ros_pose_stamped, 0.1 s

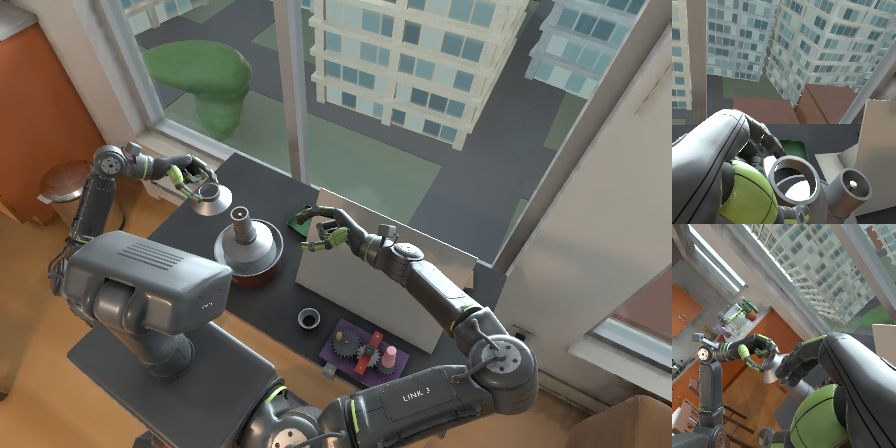R 379 23 350, -63 76 -16, 77 64 4, 50, tips 15 14 124, 24 80 125, 6 79 125, -10 40 66, -21 39 60. L 391 338 276, 7 -78 -62, -100 -9 1, 32, tips 15 -13 125, 15 -76 125, 6 -45 63, -10 -43 56, -22 -42 51. Base. Camera -33 -321 1111, 50 32 -81, 55 -84 1
right_pose: {position: {x: 0.3787, y: 0.0231, z: 0.3504}, orientation: {x: -0.313, y: -0.696, z: -0.287, w: 0.579}}
right_gripper: {position: 0.0505}
right_thumb: {thumb_x: 0.0152, thumb_y: 0.0142, thumb_z: 0.1244}
right_index: {index_x: 0.0240, index_y: 0.0798, index_z: 0.1255}
right_middle: {middle_x: 0.0063, middle_y: 0.0795, middle_z: 0.1251}
right_ring: {ring_x: -0.0097, ring_y: 0.0405, ring_z: 0.0661}
right_little: {little_x: -0.0211, little_y: 0.0394, little_z: 0.0597}
left_pose: {position: {x: 0.3911, y: 0.3375, z: 0.2756}, orientation: {x: 0.665, y: -0.606, z: 0.321, w: 0.298}}
left_gripper: {position: 0.0321}
left_thumb: {thumb_x: 0.0151, thumb_y: -0.0133, thumb_z: 0.1246}
left_index: {index_x: 0.0147, index_y: -0.0762, index_z: 0.1251}
left_middle: {middle_x: 0.0065, middle_y: -0.0447, middle_z: 0.0629}
left_ring: {ring_x: -0.0100, ring_y: -0.0432, ring_z: 0.0558}
left_little: {little_x: -0.0219, little_y: -0.0420, little_z: 0.0508}
base: {forward: 0.0000, left: 0.0000, turn_left: 0.000}

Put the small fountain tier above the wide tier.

right_pose: {position: {x: 0.3789, y: 0.0229, z: 0.3502}, orientation: {x: -0.313, y: -0.696, z: -0.288, w: 0.579}}
right_gripper: {position: 0.0507}
right_thumb: {thumb_x: 0.0155, thumb_y: 0.0138, thumb_z: 0.1247}
right_middle: {middle_x: 0.0063, middle_y: 0.0793, middle_z: 0.1251}
right_ring: {ring_x: -0.0097, ring_y: 0.0405, ring_z: 0.0656}
right_little: {little_x: -0.0209, little_y: 0.0394, little_z: 0.0598}
left_pose: {position: {x: 0.3918, y: 0.3002, z: 0.3014}, orientation: {x: 0.647, y: -0.624, z: 0.312, w: 0.308}}
left_gripper: {position: 0.0173}
left_thumb: {thumb_x: 0.0162, thumb_y: -0.0262, thumb_z: 0.1235}
left_index: {index_x: 0.0160, index_y: -0.0635, index_z: 0.1233}
left_middle: {middle_x: 0.0065, middle_y: -0.0447, middle_z: 0.0628}
left_ring: {ring_x: -0.0103, ring_y: -0.0426, ring_z: 0.0560}
left_little: {little_x: -0.0214, little_y: -0.0416, little_z: 0.0511}
base: {forward: -0.0001, left: 0.0002, turn_left: 0.000}
